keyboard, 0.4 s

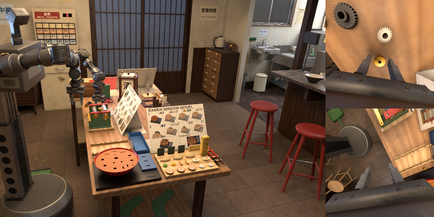R -544 659 1645, -1 100 1, 100 1 5, 49. L -525 914 2176, 0 100 0, 98 0 -20, 47. Base. Camera 941, 2 38 93, 100 -4 0

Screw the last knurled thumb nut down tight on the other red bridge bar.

L> x47
